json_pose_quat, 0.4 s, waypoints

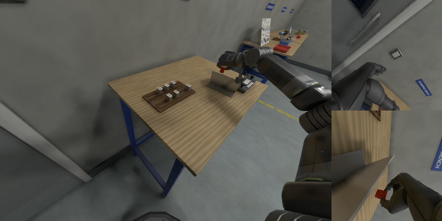R 670 -629 82, 48 -63 -61, 80 61 1, 8, tips 16 30 124, 17 62 125, 7 45 63, -10 43 56, -22 42 51. L 416 147 349, 64 -76 -5, -73 -63 25, 96, tips 15 12 123, 21 -106 124, 4 -106 125, -13 -107 122, -28 -104 102. Base. Camera 203 -36 350, 62 -33 -71, -38 -92 10
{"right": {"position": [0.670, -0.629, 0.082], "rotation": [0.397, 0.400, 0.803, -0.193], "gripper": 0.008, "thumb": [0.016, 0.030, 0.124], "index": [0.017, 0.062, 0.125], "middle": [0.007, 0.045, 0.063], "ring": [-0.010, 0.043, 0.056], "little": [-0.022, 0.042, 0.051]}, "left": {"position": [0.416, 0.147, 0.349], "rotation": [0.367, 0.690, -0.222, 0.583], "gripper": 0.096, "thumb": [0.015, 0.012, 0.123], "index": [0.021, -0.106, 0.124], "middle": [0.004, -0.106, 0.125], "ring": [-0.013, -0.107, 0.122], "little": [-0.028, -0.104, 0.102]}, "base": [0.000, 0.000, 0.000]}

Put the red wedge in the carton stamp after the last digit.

{"right": {"position": [0.597, -0.745, 0.082], "rotation": [0.370, 0.493, 0.749, -0.241], "gripper": 0.000, "thumb": [0.018, 0.052, 0.116], "index": [0.019, 0.041, 0.117], "middle": [0.007, 0.044, 0.063], "little": [-0.021, 0.041, 0.051]}, "left": {"rotation": [0.367, 0.690, -0.221, 0.583]}}
